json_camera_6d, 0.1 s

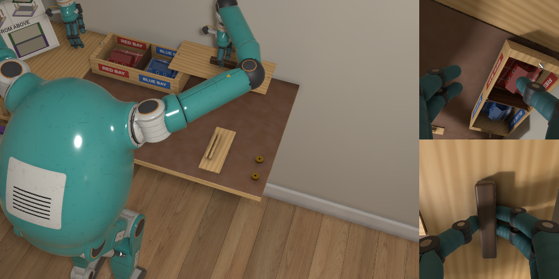R 49 -291 1841, -3 66 75, 30 -71 64, 14, tips 0 -18 145, 12 13 146, -12 13 146. L -465 -370 1800, 13 65 75, 2 -75 66, 65, tips 0 41 146, 12 -41 147, -12 -40 147. Base. Camera 1349, 4 -66 -75
{"right": {"position": [0.049, -0.291, 1.841], "rotation": [-0.952, -0.250, 0.177, 0.305, -0.707, 0.638], "gripper": 0.014, "thumb": [0.000, -0.018, 0.145], "index": [0.012, 0.013, 0.146], "middle": [-0.012, 0.013, 0.146]}, "left": {"position": [-0.465, -0.370, 1.800], "rotation": [-0.991, 0.072, 0.113, 0.020, -0.754, 0.656], "gripper": 0.065, "thumb": [0.000, 0.041, 0.146], "index": [0.012, -0.041, 0.147], "middle": [-0.012, -0.040, 0.147]}, "base": [0.000, 0.000, 0.000]}

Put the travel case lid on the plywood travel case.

{"right": {"position": [-0.003, -0.307, 1.850], "rotation": [-0.949, -0.257, 0.182, 0.313, -0.706, 0.635], "gripper": 0.000, "thumb": [0.000, 0.009, 0.131], "index": [0.012, -0.007, 0.136], "middle": [-0.012, -0.009, 0.136]}, "left": {"position": [-0.465, -0.370, 1.800], "rotation": [-0.991, 0.072, 0.113, 0.020, -0.754, 0.656], "gripper": 0.066, "thumb": [0.000, 0.042, 0.146], "index": [0.012, -0.042, 0.147], "middle": [-0.012, -0.042, 0.147]}, "base": [0.000, 0.000, 0.000]}
